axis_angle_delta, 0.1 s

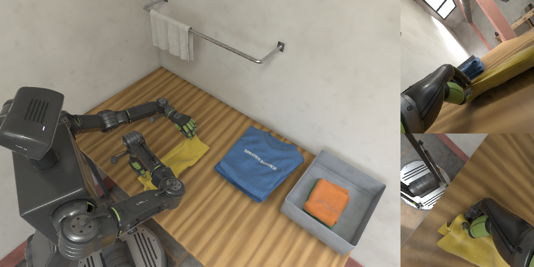R 287 108 842, 21 -55 -81, -27 76 -59, 3, tips 16 41 122, 21 59 125, 4 58 125, -12 55 122, -28 56 109. L 574 208 847, 23 -62 -75, -26 70 -66, 3, tips 17 -43 121, 22 -62 126, 4 -60 125, -13 -55 121, -28 -57 109. Base. Camera 199 -600 1924, 31 57 -76, 88 -48 0

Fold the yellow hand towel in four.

right position: -0.4 1.0 -0.7; rotation: -0.60 -0.80 -0.04 0.5; gripper: 0.0; thumb: 0.1 1.3 -0.6; index: -0.1 -1.0 -0.3; middle: 0.0 -0.3 -0.2; ring: 0.0 0.0 0.0; little: 0.0 0.0 0.0
left position: -0.4 1.0 -0.7; rotation: -0.95 -0.31 0.01 0.5; gripper: 0.0; thumb: 0.0 -1.0 -0.3; index: -0.1 1.3 -0.4; middle: 0.0 0.5 -0.2; ring: 0.0 0.0 0.0
base: 0.0 0.0 0.0
